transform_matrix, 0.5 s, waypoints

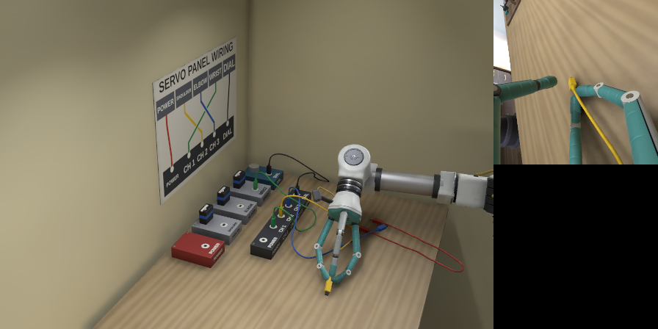R 429 -350 779, 7 82 -57, 3 -58 -82, 21, tips 0 -36 199, 6 3 200, -7 4 200. Base. Camera 394 702 1587, 19 -87 -46, -98 -22 1
matrix: 0.997 0.030 0.068 0.429 -0.038 -0.577 0.816 -0.350 0.063 -0.816 -0.574 0.779; gripper: 0.021; thumb: 0.000 -0.036 0.199; index: 0.006 0.003 0.200; middle: -0.007 0.004 0.200
base: 0.000 0.000 0.000

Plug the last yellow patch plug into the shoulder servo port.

matrix: 0.996 -0.047 0.074 0.431 -0.088 -0.575 0.813 -0.347 0.005 -0.817 -0.577 0.779; gripper: 0.020; thumb: 0.000 -0.037 0.199; index: 0.005 0.003 0.199
